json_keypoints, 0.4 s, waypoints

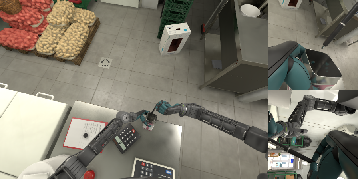R 376 -151 301, 67 72 -18, -60 67 45, 0, tips 18 36 105, 19 54 107, 6 45 63, -10 42 56. L 285 -124 138, -56 -72 -41, -81 36 46, 67, tips 15 -6 124, 21 -88 125, 5 -88 125, -12 -88 121. Base. Head -3 69. Camera 216 -3 963, 36 -2 -93, -5 -100 0
{"right": {"points": [296.3, -237.8, 323.1, 382.4, -157.9, 296.5, 370.4, -144.6, 305.5], "thumb": [17.6, 36.4, 105.4], "index": [18.8, 54.3, 107.2], "middle": [6.3, 45.0, 62.6], "ring": [-9.8, 42.4, 56.2]}, "left": {"points": [351.8, -37.7, 188.2, 249.3, -108.0, 158.6, 320.0, -139.7, 118.2], "thumb": [15.2, -6.0, 124.3], "index": [21.0, -88.3, 125.3], "middle": [4.6, -88.4, 125.0], "ring": [-12.4, -88.2, 121.3]}, "base": [0.0, 0.0, 0.000], "head": [-0.051, 1.200]}

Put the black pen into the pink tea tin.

{"right": {"points": [262.1, -236.6, 275.3, 348.1, -156.7, 248.7, 336.2, -143.4, 257.7], "thumb": [18.4, 42.1, 102.8], "index": [19.9, 48.1, 103.6], "middle": [6.3, 44.8, 63.2], "ring": [-9.7, 42.0, 56.5]}, "left": {"points": [352.0, -37.8, 188.6, 255.3, -110.6, 155.7, 314.3, -137.2, 122.0], "thumb": [17.6, -44.1, 117.2], "index": [20.1, -66.4, 123.4], "middle": [5.3, -76.4, 123.1], "ring": [-11.4, -82.6, 121.2]}, "base": [0.0, -0.1, 0.000], "head": [-0.053, 1.200]}
